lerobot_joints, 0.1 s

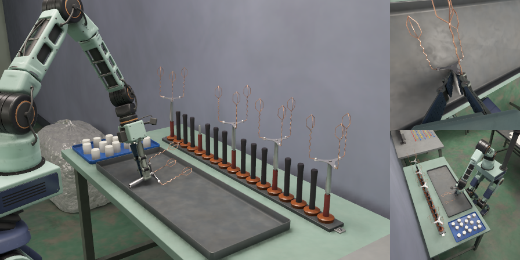R joints -22 43 -14 113 -20 31 45, 468 -13 38, 0 -34 -94, -26 -91 33, 13. Torso joints 302. Base. Camera -505 -1156 696, 70 64 -32, 67 -74 -2
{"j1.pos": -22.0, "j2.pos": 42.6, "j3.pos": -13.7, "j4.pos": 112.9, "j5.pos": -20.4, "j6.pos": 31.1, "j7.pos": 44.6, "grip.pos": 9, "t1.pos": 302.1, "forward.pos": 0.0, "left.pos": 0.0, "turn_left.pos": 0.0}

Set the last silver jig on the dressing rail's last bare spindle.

{"j1.pos": -22.0, "j2.pos": 42.0, "j3.pos": -13.6, "j4.pos": 113.0, "j5.pos": -20.4, "j6.pos": 31.5, "j7.pos": 44.4, "grip.pos": 0, "t1.pos": 302.2, "forward.pos": 0.0, "left.pos": 0.1, "turn_left.pos": 0.0}
